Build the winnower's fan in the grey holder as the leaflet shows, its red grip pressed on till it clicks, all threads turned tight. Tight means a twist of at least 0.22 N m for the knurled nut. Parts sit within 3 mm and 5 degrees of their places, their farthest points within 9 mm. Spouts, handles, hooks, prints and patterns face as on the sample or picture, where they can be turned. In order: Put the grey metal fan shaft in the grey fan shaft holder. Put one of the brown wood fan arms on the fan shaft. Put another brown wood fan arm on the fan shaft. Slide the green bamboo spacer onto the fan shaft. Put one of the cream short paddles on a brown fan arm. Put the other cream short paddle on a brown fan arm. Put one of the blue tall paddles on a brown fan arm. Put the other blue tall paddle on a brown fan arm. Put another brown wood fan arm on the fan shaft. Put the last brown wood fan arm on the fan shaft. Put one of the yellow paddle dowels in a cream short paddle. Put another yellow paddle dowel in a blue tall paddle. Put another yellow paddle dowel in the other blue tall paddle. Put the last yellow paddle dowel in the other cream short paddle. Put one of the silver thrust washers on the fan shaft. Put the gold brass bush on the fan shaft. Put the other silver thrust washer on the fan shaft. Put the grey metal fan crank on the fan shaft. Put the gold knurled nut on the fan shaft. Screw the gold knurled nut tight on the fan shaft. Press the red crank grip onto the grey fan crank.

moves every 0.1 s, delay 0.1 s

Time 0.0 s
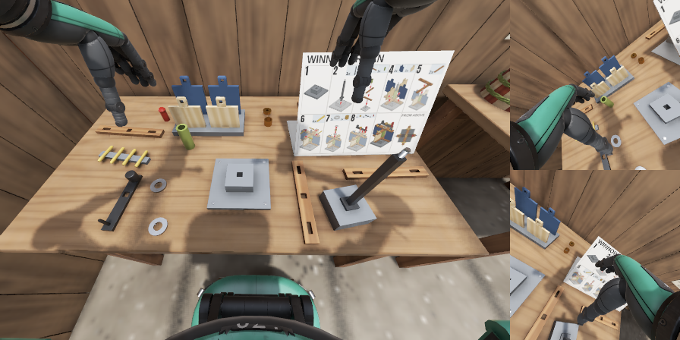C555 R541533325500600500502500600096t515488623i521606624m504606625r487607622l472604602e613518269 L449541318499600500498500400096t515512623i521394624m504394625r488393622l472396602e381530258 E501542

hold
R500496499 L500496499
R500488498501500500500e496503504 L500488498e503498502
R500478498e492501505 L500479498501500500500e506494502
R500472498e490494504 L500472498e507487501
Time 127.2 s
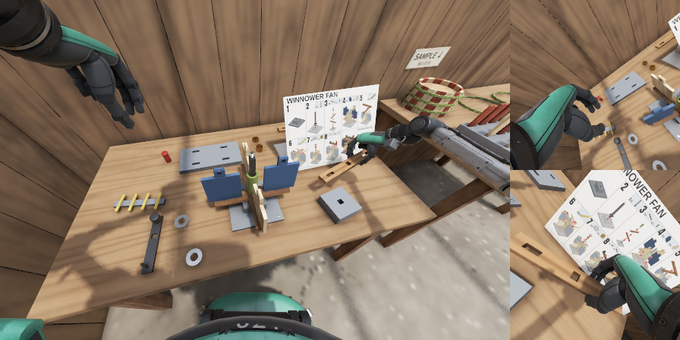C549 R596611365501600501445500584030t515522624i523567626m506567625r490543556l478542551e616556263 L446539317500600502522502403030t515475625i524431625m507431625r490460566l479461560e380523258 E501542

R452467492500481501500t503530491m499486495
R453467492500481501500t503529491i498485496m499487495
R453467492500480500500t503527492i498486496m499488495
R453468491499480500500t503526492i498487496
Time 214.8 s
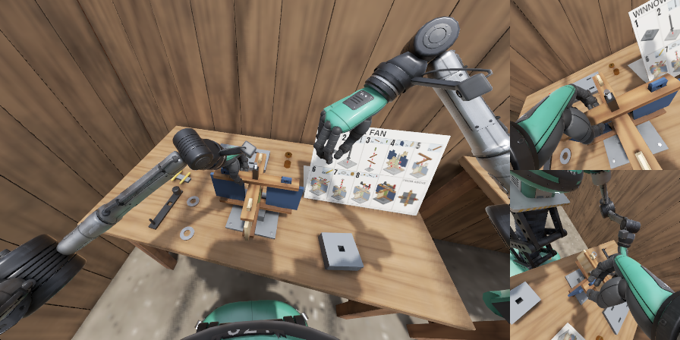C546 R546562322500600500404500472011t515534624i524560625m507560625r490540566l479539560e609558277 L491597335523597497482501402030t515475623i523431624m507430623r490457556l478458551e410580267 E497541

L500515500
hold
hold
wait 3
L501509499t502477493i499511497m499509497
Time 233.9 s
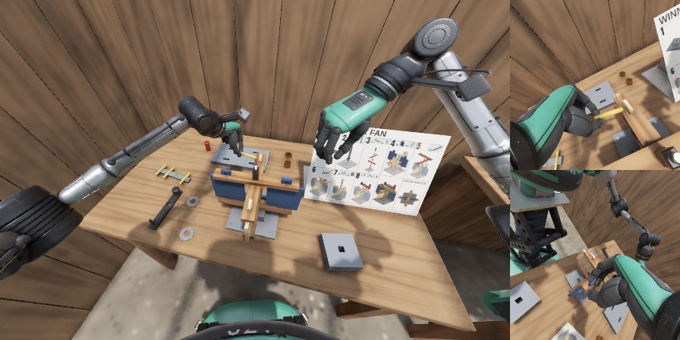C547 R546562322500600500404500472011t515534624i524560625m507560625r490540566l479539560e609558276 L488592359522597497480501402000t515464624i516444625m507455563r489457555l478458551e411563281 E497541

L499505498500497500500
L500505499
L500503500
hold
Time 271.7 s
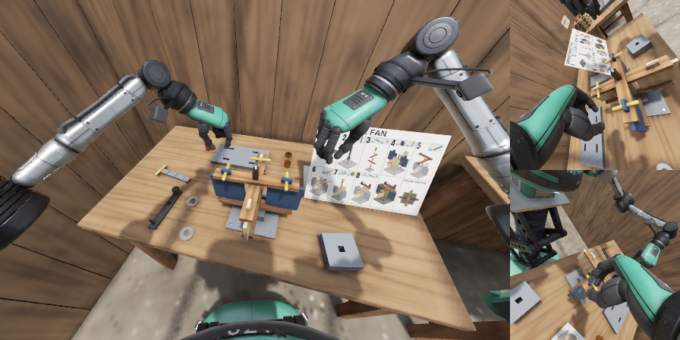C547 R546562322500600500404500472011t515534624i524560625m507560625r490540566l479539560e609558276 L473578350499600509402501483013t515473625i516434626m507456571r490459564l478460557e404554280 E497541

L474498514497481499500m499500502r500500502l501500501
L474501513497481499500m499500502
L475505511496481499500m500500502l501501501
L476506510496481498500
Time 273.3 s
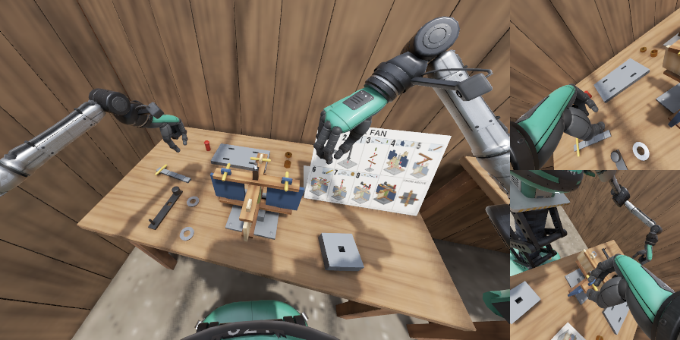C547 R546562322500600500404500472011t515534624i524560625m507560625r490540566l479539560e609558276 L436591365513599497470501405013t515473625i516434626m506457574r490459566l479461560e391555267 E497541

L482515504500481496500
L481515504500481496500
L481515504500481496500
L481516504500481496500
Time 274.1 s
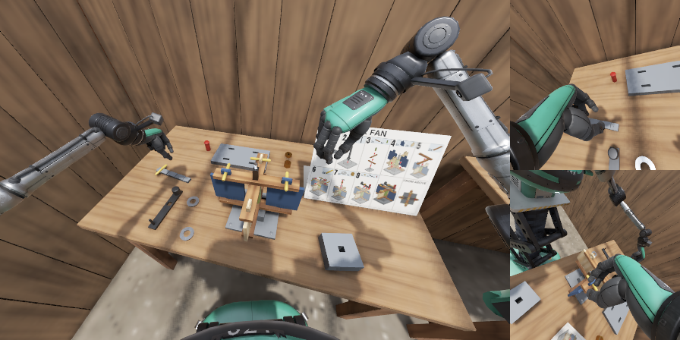C547 R546562322500600500404500472011t515534624i524560625m507560625r490540566l479539560e609558276 L421604368524597506524501403013t515473625i516434626m506457574r490459566l479461560e389559261 E497541

L481517504502481496500
L481518503501481497500
L482518503502481497500
L481518504502481497500
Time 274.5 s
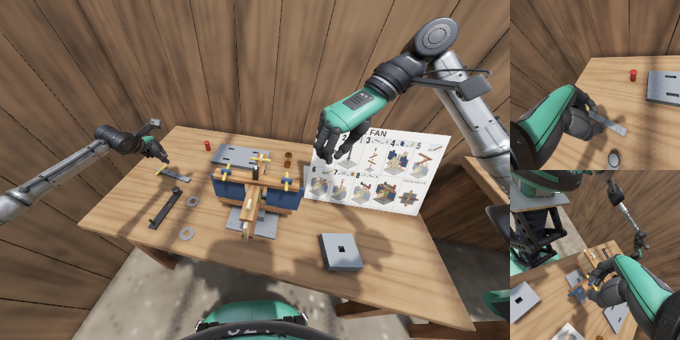C547 R546562322500600500404500472011t515534624i524560625m507560625r490540566l479539560e609558276 L414611370526595515549501413013t515473625i516434626m506457574r490459566l479461560e389561260 E497541

L480518505502481497500
L479518505503480497500
L479518505503480497500
L478518506503481497500
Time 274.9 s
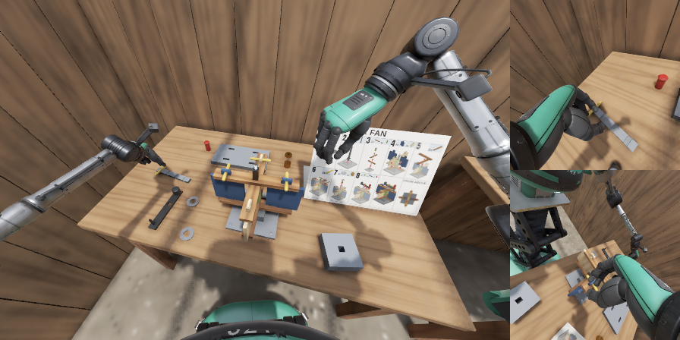C547 R546562322500600500404500472011t515534624i524560625m507560625r490540566l479539560e609558276 L405618373525593526571501429013t515473625i516434626m506457574r490459566l479461560e391565260 E497541

L476517507503481498500
L475516508503481498500
L477513508503483499500
L480510507503487499500
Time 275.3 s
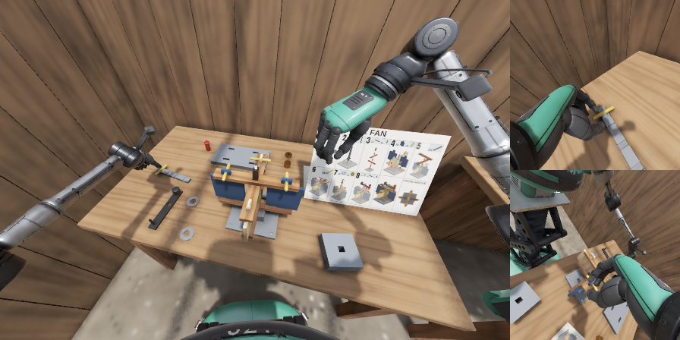C547 R546562322500600500404500472011t515534624i524560625m507560625r490540566l479539560e609558276 L395625376520591536587500450013t515473625i516434626m506457574r490459566l479461560e396569262 E497541

L485507505502491500500
L491504503501494500500
L495501502
hold
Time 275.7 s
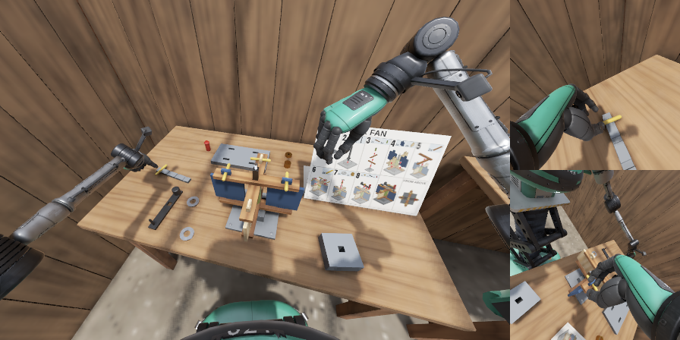C547 R546562322500600500404500472011t515534624i524560625m507560625r490540566l479539560e609558276 L389628378516590541592501461013t515473625i516434626m506457574r490459566l479461560e399571265 E497541

hold
hold
hold
L500504500
L500508500
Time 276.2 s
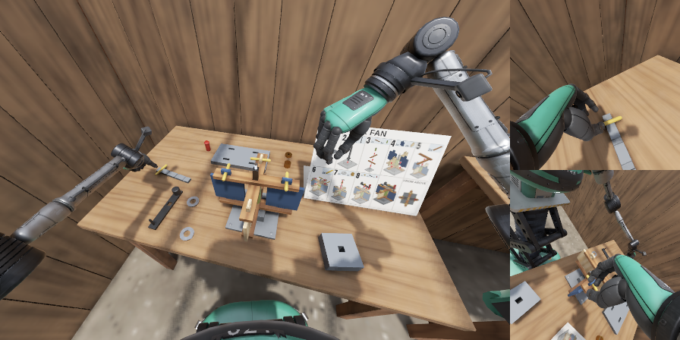C547 R546562322500600500404500472011t515534624i524560625m507560625r490540566l479539560e609558276 L389628379516590541592501461013t515473625i516434626m506457574r490459566l479461560e400571265 E497541

L500515500
L500519500
L501522500e508504504
L501521501e508503505
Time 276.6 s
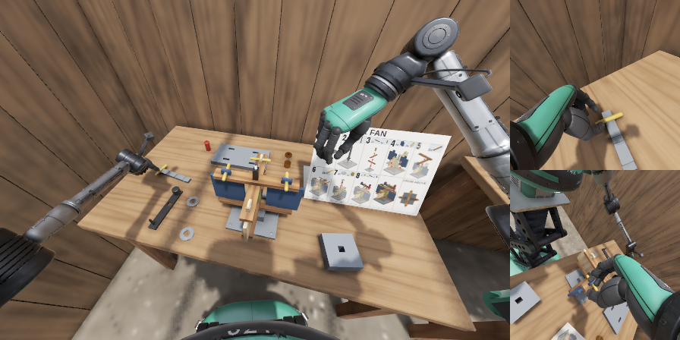C547 R546562322500600500404500472011t515534624i524560625m507560625r490540566l479539560e609558276 L389634379516590540592501461013t515473625i516434626m506457574r490459566l479461560e402572266 E497541

L499516501501499500500
L500511500
L500505499
hold
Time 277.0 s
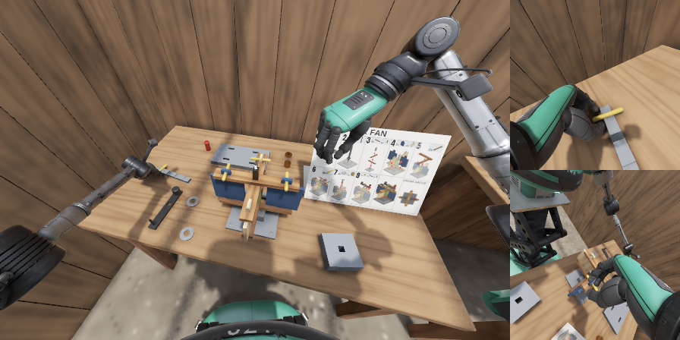C547 R546562322500600500404500472011t515534624i524560625m507560625r490540566l479539560e609558276 L389640379516590541592501462013t515473625i516434626m506457574r490459566l479461560e405573268 E497541

hold
hold
Lt500494500i500506500
hold
Lt499494500i500507500
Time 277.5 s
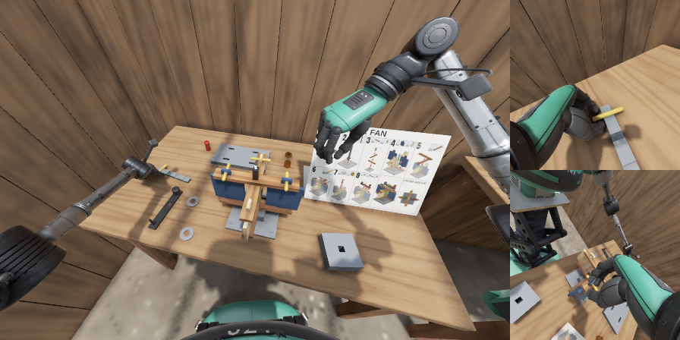C547 R546562322500600500404500472011t515534624i524560625m507560625r490540566l479539560e609558276 L389641379516590541592501462008t516470625i516437626m506457574r490459566l479461560e405574268 E497541

Lt500495500i501507500
Lt500495500i501507500
Lt500495499i501507499
Li501506498r500500499
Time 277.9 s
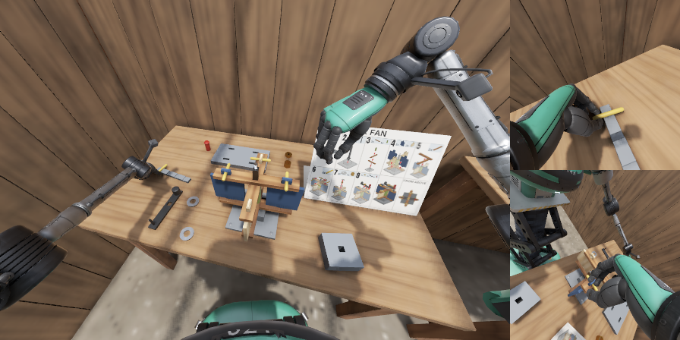C547 R546562322500600500404500472011t515534624i524560625m507560625r490540566l479539560e609558276 L389641379516590541592501462000t515465625i516443627m506457574r490459566l479461560e405574268 E497541

Lt500491497i501509496m500500497r500500497l500500498
Lt501490496i501510496l501500497
Lm500500497r500500497
Lt501491497m500500497r500500497l501499497
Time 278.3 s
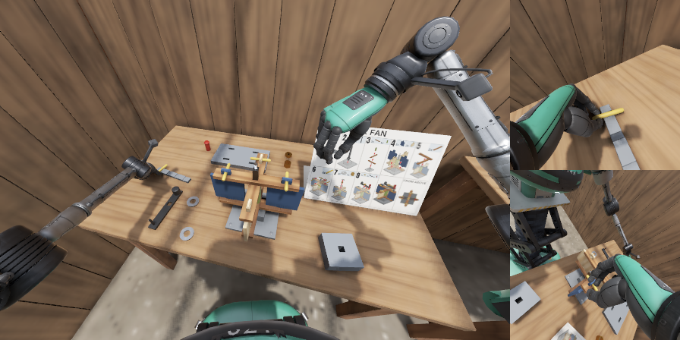C547 R546562322500600500404500472011t515534624i524560625m507560625r490540566l479539560e609558276 L389641379516590541592501462000t515465624i516444626m506456572r490460564l479461557e405574268 E497541

Lm500500497r500500497
hold
L500497500m500500497r500499497l500500498
L500492500
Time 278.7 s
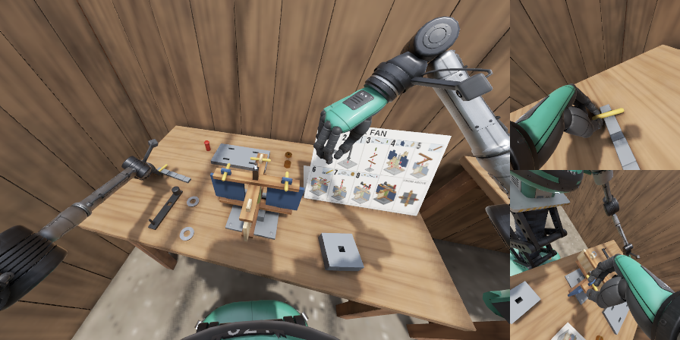C547 R546562322500600500404500472011t515534624i524560625m507560625r490540566l479539560e609558276 L389641379516590541592501462000t515465624i516445626m506456568r490460561l479460555e405574268 E497541

L501485498500502500500m500500497r500499497l500500498
L504478495500504500500
L510472489499507501500t502491498m500500497r500499498l500499498
L518467481498510501500
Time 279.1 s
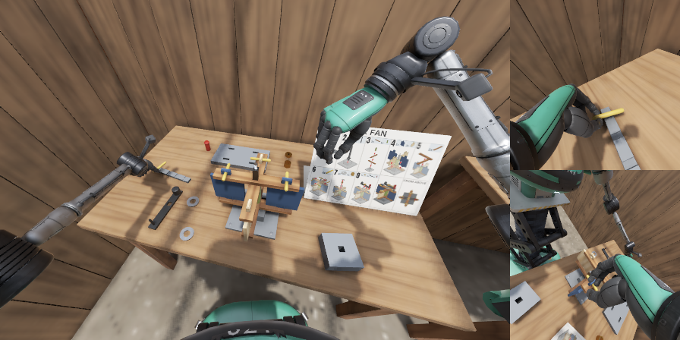C547 R546562322500600500404500472011t515534624i524560625m507560625r490540566l479539560e609558276 L390634377517590541591501459000t515465624i516445626m506456565r490459558l479460552e401572265 E497541

L525466474498513501500e470485474
L529464471498515501500t501491497i501509497m500499499r500499499l500499499
L532465469497517501500
L533466469497519501500
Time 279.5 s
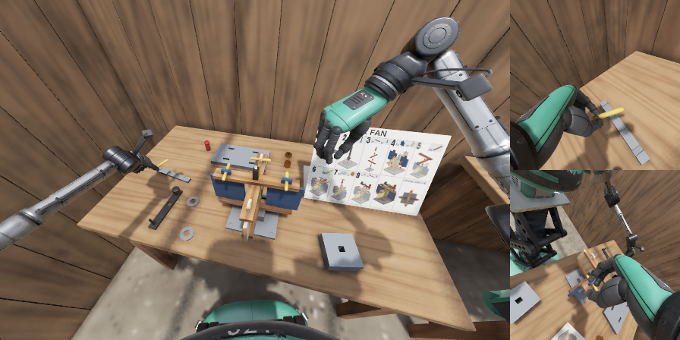C547 R546562322500600500404500472011t515534624i524560625m507560625r490540566l479539560e609558276 L401620367522591534582502443000t515465624i516445626m506455563r490457556l478459551e390567256 E497541

L534467470497520502500
L535467470497520502500
L537468471497520502500
L537469472498520502500
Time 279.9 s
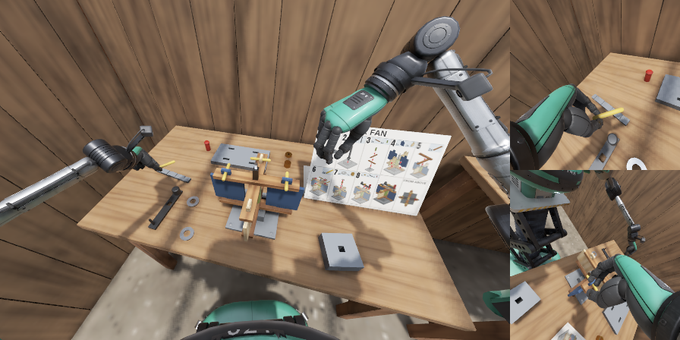C547 R546562322500600500404500472011t515534624i524560625m507560625r490540566l479539560e609558276 L416607354527593524564502423000t515465624i516445626m506455563r490457556l478458550e382559247 E497541

L538470473498520502500
L538471473498520502500
L540471474498520502500
L541472474499520503500
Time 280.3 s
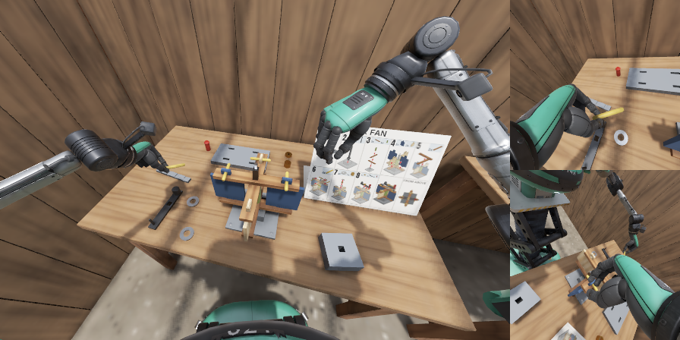C547 R546562322500600500404500472011t515534624i524560625m507560625r490540566l479539560e609558276 L431595342529595514540501409000t515465624i516445626m506455563r490457556l478458550e379553243 E497541

L544475474499520503500e500493505
L546479474499520503500
L547485473499520502500
L547495470499519502500
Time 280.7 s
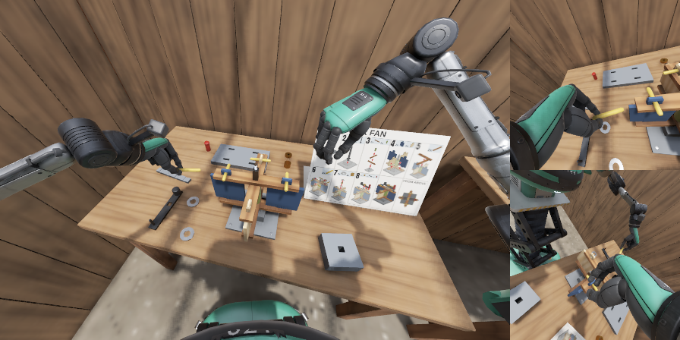C547 R546562322500600500404500472011t515534624i524560625m507560625r490540566l479539560e609558276 L449586332527596505514502401000t515465624i516445626m506455563r490457556l478458550e378550245 E497541

L546504468499517502500
L545510468500516503500
L543513473500514502500
L539513480500512501500
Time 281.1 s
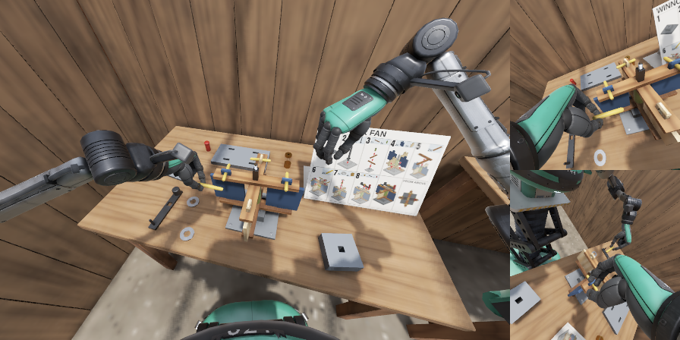C547 R546562322500600500404500472011t515534624i524560625m507560625r490540566l479539560e609558276 L468588318524597499490501401000t515465624i516445626m506455563r490457556l478458550e382555249 E497541

L530511488500508501500
L519507494
L510504497500501500500
L505502499
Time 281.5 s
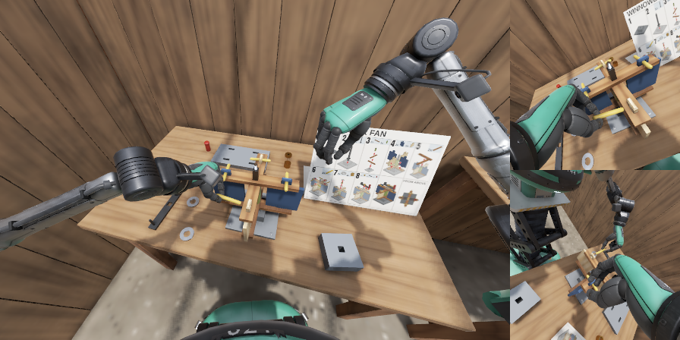C547 R546562322500600500404500472011t515534624i524560625m507560625r490540566l479539560e609558276 L478592314522597497480501402000t515465624i516445626m506455563r490457556l478458550e387562255 E497541

hold
hold
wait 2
L501500499
L503501498500499500500
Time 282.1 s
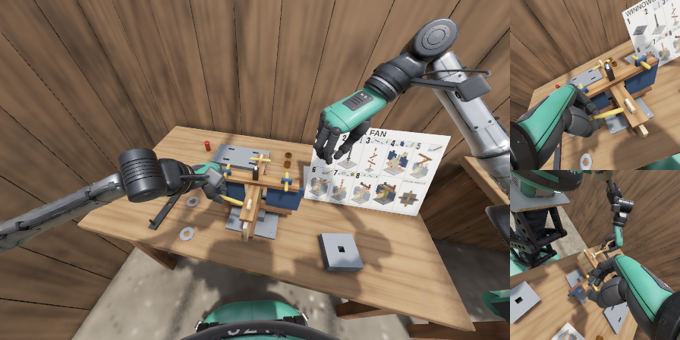C547 R546562322500600500404500472011t515534624i524560625m507560625r490540566l479539560e609558276 L479592314522597497480501402000t515465624i516445626m506455563r490457556l478458550e388563256 E497541

L504503498500498500500
L503505498
L502505499
L501504499
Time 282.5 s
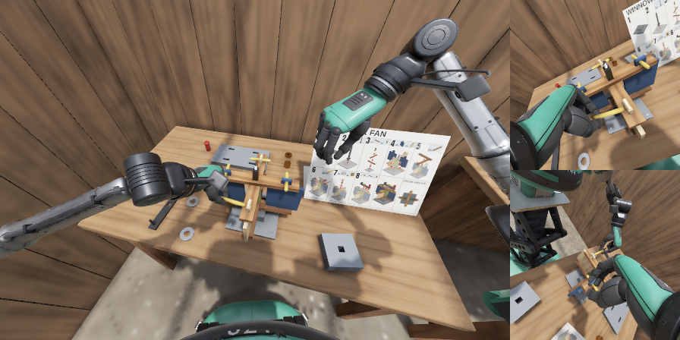C547 R546562322500600500404500472011t515534624i524560625m507560625r490540566l479539560e609558276 L481594313522597497482501402000t515465624i516445626m506455563r490457556l478458550e389564256 E497541

L500503500
hold
L500500500
hold
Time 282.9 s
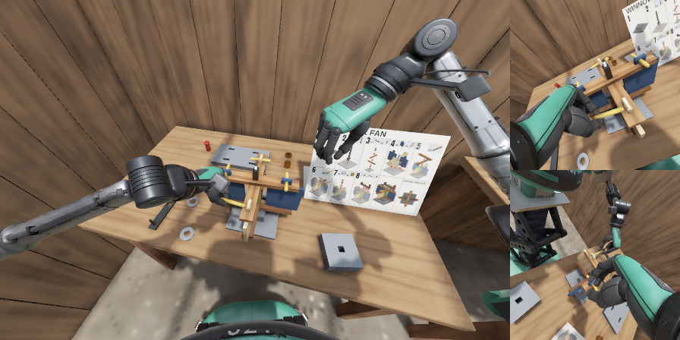C547 R546562322500600500404500472011t515534624i524560625m507560625r490540566l479539560e609558276 L481595313522597497482501402000t515465624i516445626m506455563r490457556l478458550e389565256 E497541

hold
L500500500500499500500
L500500500500497500500
L501501499500496500500
L502501499500497500500
L504501499500498500500
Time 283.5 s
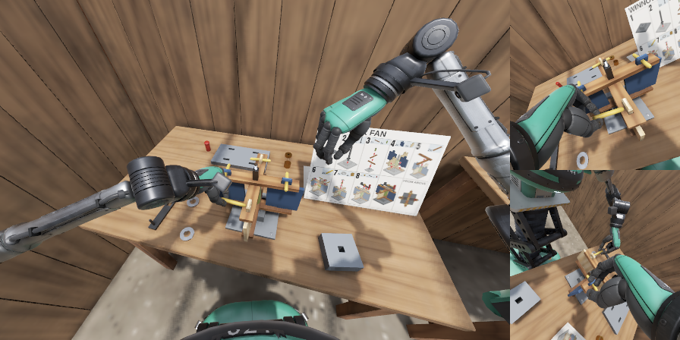C547 R546562322500600500404500472011t515534624i524560625m507560625r490540566l479539560e609558276 L481595313523597498485501401000t515465624i516445626m506455563r490457556l478458550e390565256 E497541

L505501499
L505502499
L505502499
L504502499e502500504
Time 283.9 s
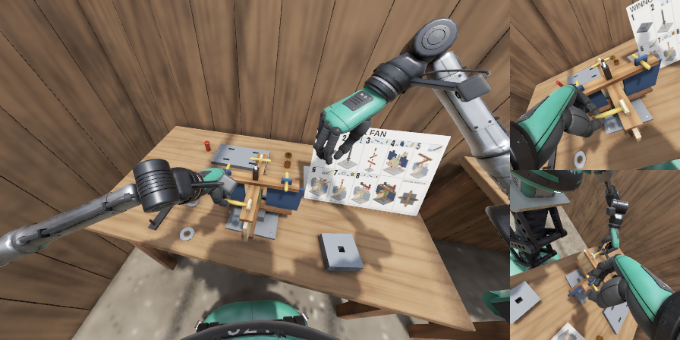C547 R546562322500600500404500472011t515534624i524560625m507560625r490540566l479539560e609558276 L483596313523597498487501401000t515465624i516445626m506455563r490457556l478458550e391567258 E497541

L504501499
hold
hold
L500500500
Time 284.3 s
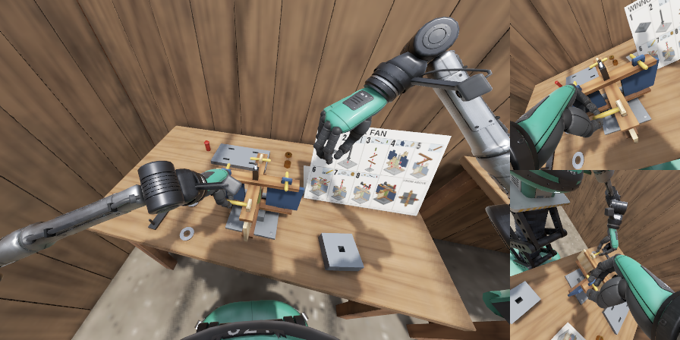C547 R546562322500600500404500472011t515534624i524560625m507560625r490540566l479539560e609558276 L484596312523597498487501401000t515465624i516445626m506455563r490457556l478458550e392567259 E497541

hold
hold
L504500499500501500500
L508501498
L512501497
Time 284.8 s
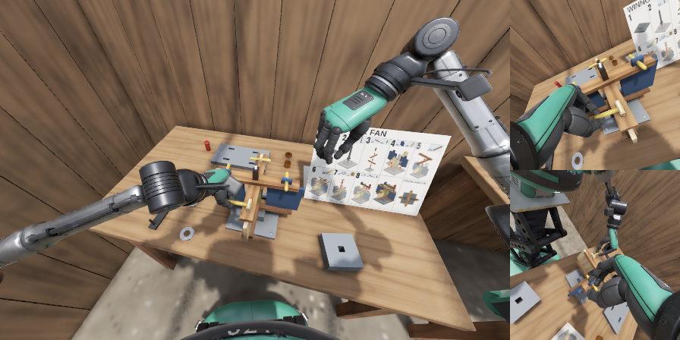C547 R546562322500600500404500472011t515534624i524560625m507560625r490540566l479539560e609558276 L485596312523597498486501401000t515465624i516445626m506455563r490457556l478458550e392567259 E497541

L514500497
L514500497
L511500498
L506500499
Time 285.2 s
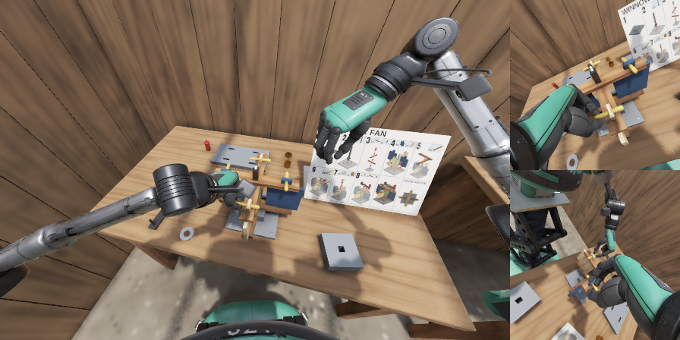C547 R546562322500600500404500472011t515534624i524560625m507560625r490540566l479539560e609558276 L490597311523597498486501401000t515465624i516445626m506455563r490457556l478458550e396570262 E497541

hold
L500500499
hold
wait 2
Lt501496499i501505499
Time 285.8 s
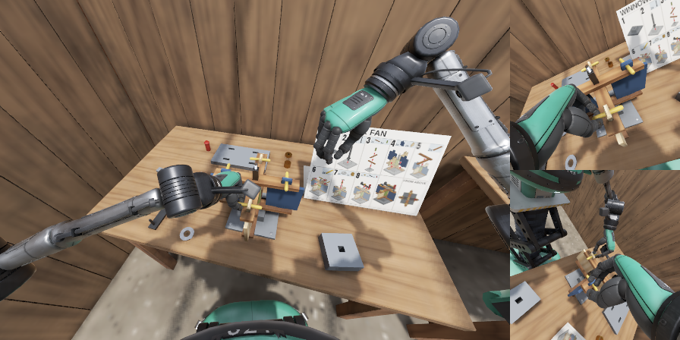C547 R546562322500600500404500472011t515534624i524560625m507560625r490540566l479539560e609558276 L492597311523597498486501401000t515465624i516445626m506455563r490457556l478458550e398571263 E497541

L500501500t501500500i500501500
L500500500t500501500i500499500
L500499500t500502500i500499500
L499494500t500502500i500498500
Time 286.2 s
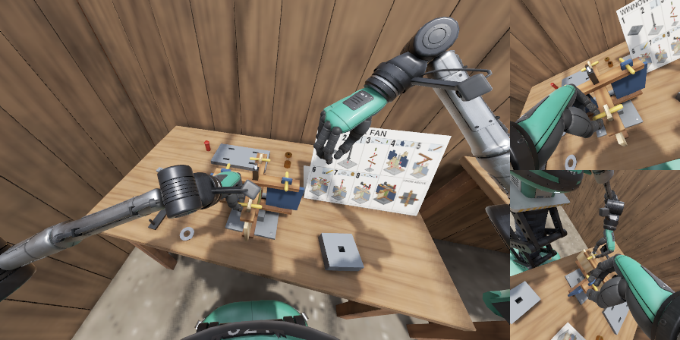C547 R546562322500600500404500472011t515534624i524560625m507560625r490540566l479539560e609558276 L491597311523597498486501401002t515466625i516443626m506455563r490457556l478458550e398571263 E497541

L498490500t500503500i500497500
L496486501t500507500i499490499m500502503r500500503l500501503
L494485501t500505500i499492499m500502505r500501504
L487488501m500501507r500502507l501502506
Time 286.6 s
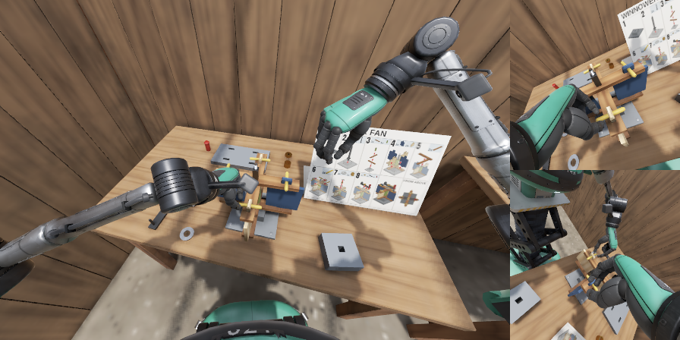C547 R546562322500600500404500472011t515534624i524560625m507560625r490540566l479539560e609558276 L490593311523597498486501401010t515471625i516437626m506456565r490457558l478459552e397570264 E497541

L479492500l501501503
L472494498r499499503
L470493497m500500502r500500502l500500502
L476494498m500500502r500500502e480481482
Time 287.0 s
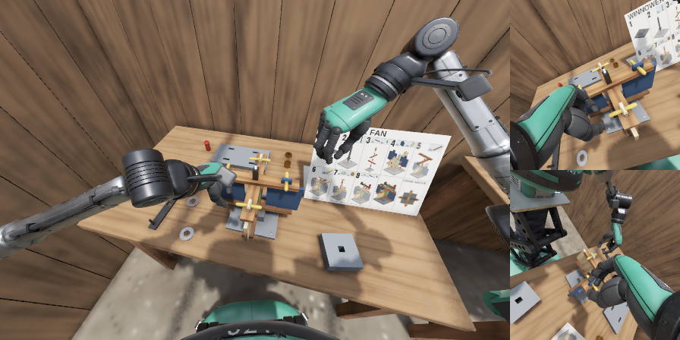C547 R546562322500600500404500472011t515534624i524560625m507560625r490540566l479539560e609558276 L481589311523597498486501401013t515473624i515434625m506457570r490459563l479460556e391565259 E497541

L485496499m500500502r500501502
L494498500m500500502l500500502
Lm500500502
Lm500499502
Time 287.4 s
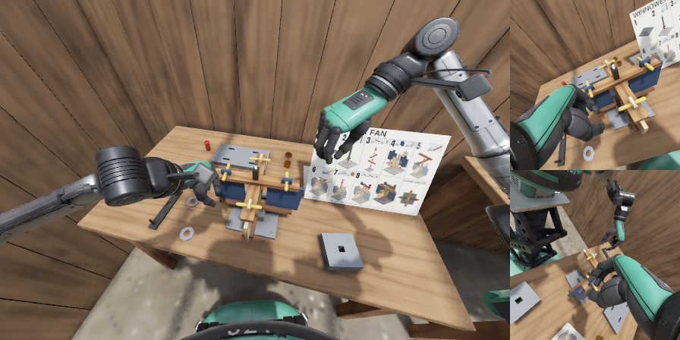C547 R546562322500600500404500472011t515534624i524560625m507560625r490540566l479539560e609558276 L476588310523597498486501401013t515473624i515434625m507457573r490459566l478461559e385560254 E497541

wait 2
Lt500504501i499494502
Lt500516502i499482502
Lt500529501i500470500
Lt500532498i501469497
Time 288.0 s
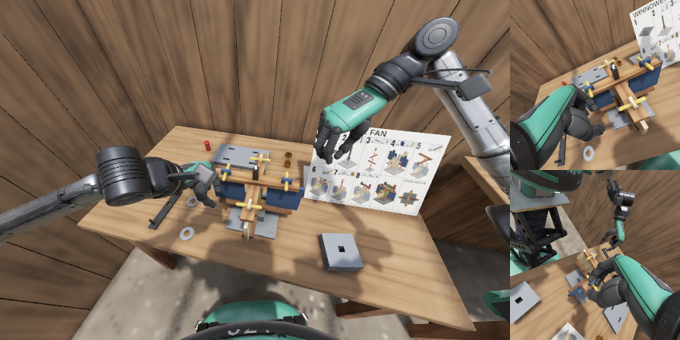C547 R546562322500600500404500472011t515534624i524560625m507560625r490540566l479539560e609558276 L476588310523597498486501401023t515479626i514426627m507456574r490460566l478460559e385560254 E497541

Lt500523496i501480496
hold
hold
hold
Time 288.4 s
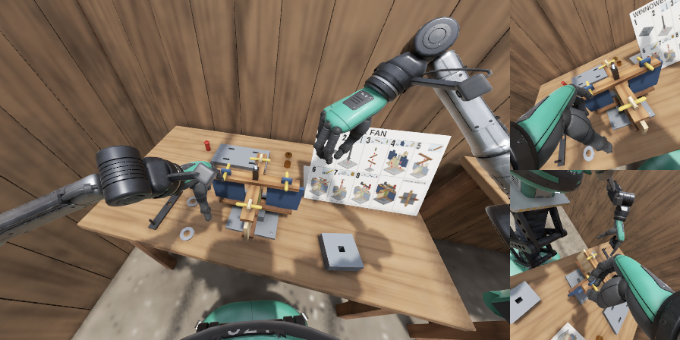C547 R546562322500600500404500472011t515534624i524560625m507560625r490540566l479539560e609558276 L476588310523597498486501401070t515511623i515395624m507456574r490460566l478460559e385560254 E497541

hold
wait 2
L497503500500501500500t500493502i500508502
L494507500500503500500t500487502i500514502
L488515499500505500500t500485500i500516496
